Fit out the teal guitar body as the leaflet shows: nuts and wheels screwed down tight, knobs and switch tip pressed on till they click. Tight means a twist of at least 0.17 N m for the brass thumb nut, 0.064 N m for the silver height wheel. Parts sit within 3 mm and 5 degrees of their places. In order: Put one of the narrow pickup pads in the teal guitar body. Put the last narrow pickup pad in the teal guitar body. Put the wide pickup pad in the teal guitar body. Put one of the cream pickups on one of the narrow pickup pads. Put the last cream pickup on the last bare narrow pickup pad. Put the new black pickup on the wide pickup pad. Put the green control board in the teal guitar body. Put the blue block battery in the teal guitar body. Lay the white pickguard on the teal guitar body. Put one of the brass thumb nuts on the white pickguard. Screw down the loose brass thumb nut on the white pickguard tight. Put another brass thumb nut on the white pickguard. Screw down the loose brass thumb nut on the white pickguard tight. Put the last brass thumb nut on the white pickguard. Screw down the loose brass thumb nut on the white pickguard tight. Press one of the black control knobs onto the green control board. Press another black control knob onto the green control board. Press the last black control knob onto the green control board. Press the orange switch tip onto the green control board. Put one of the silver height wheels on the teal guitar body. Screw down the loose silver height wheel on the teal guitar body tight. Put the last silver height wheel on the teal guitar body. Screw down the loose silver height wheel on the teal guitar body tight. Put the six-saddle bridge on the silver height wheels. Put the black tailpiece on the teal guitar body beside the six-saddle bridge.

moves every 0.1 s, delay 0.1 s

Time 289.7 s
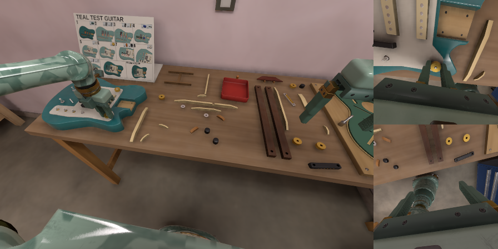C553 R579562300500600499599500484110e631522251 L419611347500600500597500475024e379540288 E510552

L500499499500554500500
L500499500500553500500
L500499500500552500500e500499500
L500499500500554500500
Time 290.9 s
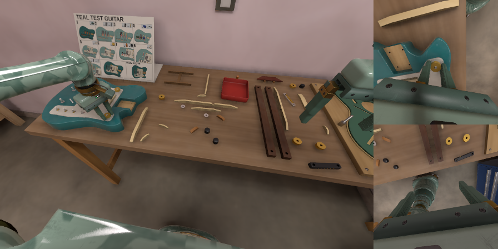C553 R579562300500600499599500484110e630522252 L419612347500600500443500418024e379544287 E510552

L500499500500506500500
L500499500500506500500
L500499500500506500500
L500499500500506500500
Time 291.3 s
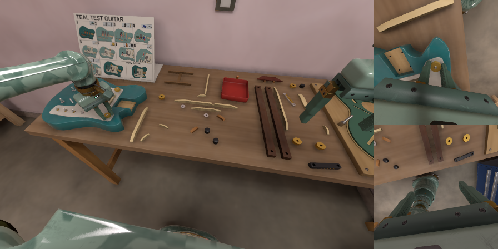C553 R579562300500600499599500484110e631522252 L420612347501600500435500424024e379544287 E510552

L500499500500506500500
L500499500500506500500
L500499500500507500500
L500499500500511500500
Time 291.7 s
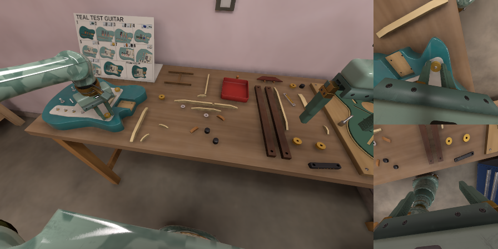C553 R579562300500600499599500484110e630522252 L419612347501600500429500430024e379545287 E510552

L500499500500516500500
L500499500500518500500
L500499500501518500500
L500499500501514500500
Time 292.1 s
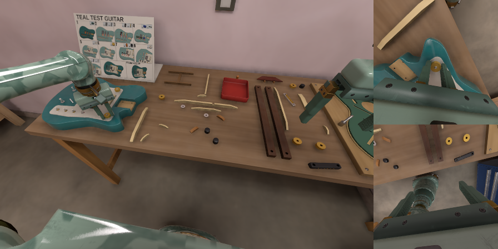C553 R579562300500600499599500484110e631522252 L420612347501600500414500448024e379545287 E510552

L500499500500509500500
L500499500500507500500
L500499500500506500500
L500500500500500500500
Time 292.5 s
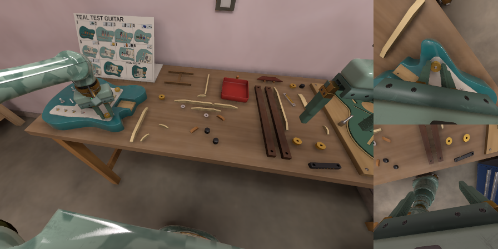C553 R579562300500600499599500484110e631522252 L419612347500600500409500460024e379545287 E510552

hold
hold
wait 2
L500500499500501500500
L500500499500506500500
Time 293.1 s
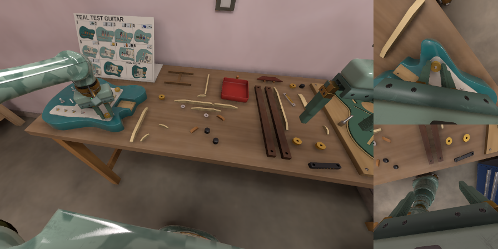C553 R579562300500600499599500484110e630522252 L419612347500600500408500460024e379546287 E510552

L500500499500510500500
L500500500500508500500
hold
hold
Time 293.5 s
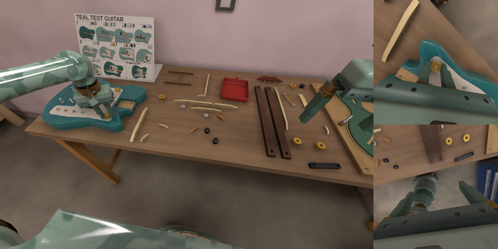C553 R579562300500600499599500484110e630522252 L419612347500600500405500469024e379546287 E510552

hold
L500500499500501500515
L500500499500501500510
hold
L500499500
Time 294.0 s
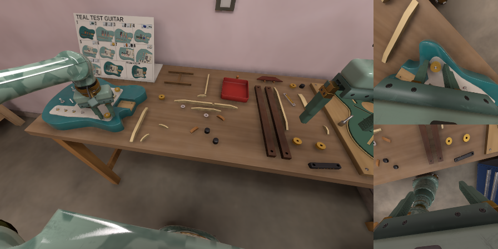C553 R579562300500600499599500484110e630522252 L419612347500600500405500469035e379546287 E510552

L501492500
L503481499
L515475496
L534477492
